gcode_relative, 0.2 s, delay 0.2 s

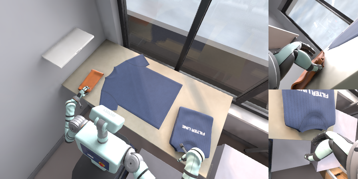R 273 -502 131, -50 34 -80, 55 -59 -59, 43, tips 13 12 104, 18 67 105, 3 67 105. L 398 435 37, 77 -3 -64, -64 2 -77, 43, tips 12 -10 105, 18 -66 105, 4 -67 105. Base. Camera 140 -255 1151, 38 25 -89, 50 -87 -3

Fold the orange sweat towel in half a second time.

T1 G91 G1 X0.0 Y0.0 Z0.0 A0.0 B0.0 C0.0 S42.0
T2 G91 G1 X0.7 Y0.6 Z3.5 A0.0 B0.0 C0.0 S42.8
